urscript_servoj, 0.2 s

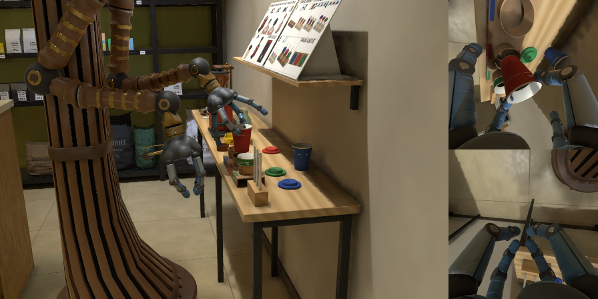R joints 8 -42 13 126 2 -70 -62, 257 -400 69, 20 -19 -96, 71 71 1, 25, tips 0 -22 179, 23 0 179, 0 23 179, -23 0 179. L joints -23 -14 -15 120 -8 -70 -83, 486 -74 184, 52 -30 -80, 50 87 0, 70, tips 0 44 177, 116 0 177, 0 -46 178, -115 0 177. Torso joints 601. Base. Camera 149 -1730 578, 16 95 -27, 99 -17 -2
servoj([0.1339, -0.7303, 0.2240, 2.1997, 0.0280, -1.2279, -1.0737]) # right
rq_move(222) # right
set_thumb([0.000, -0.022, 0.179]) # right
set_index([0.023, 0.000, 0.179]) # right
set_middle([0.000, 0.023, 0.179]) # right
set_ring([-0.023, 0.000, 0.179]) # right
servoj([-0.3989, -0.2383, -0.2662, 2.0874, -0.1371, -1.2190, -1.4521]) # left
rq_move(164) # left
set_thumb([0.000, 0.044, 0.177]) # left
set_index([0.116, 0.000, 0.177]) # left
set_middle([0.000, -0.046, 0.178]) # left
set_ring([-0.115, 0.000, 0.177]) # left
set_torso([0.601])
set_base([0.000, 0.000, 0.0000])

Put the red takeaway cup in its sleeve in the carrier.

rq_move(221) # right
set_index([0.024, 0.000, 0.179]) # right
set_middle([0.000, 0.024, 0.179]) # right
servoj([-0.3986, -0.2385, -0.2655, 2.0886, -0.1365, -1.2195, -1.4530]) # left
rq_move(183) # left
set_thumb([0.000, 0.025, 0.170]) # left
set_index([0.115, 0.000, 0.177]) # left
set_middle([-0.001, -0.017, 0.167]) # left
set_ring([-0.116, 0.000, 0.176]) # left
set_base([0.000, 0.000, 0.0001])
